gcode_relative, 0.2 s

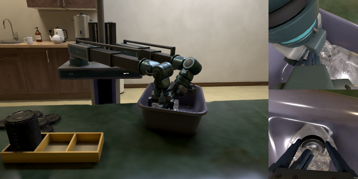R 669 314 24, -16 5 -99, -29 -96 0, 79. L 666 328 64, 18 -54 -82, -95 -32 0, 2. Camera 1358 133 426, -93 8 -35, 8 100 1

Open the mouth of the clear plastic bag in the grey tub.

T1 G91 G1 X-1.9 Y1.1 Z-0.4 A-0.1 B0.1 C0.5 S79.7
T2 G91 G1 X0.0 Y0.0 Z0.0 A0.0 B0.0 C0.0 S4.8
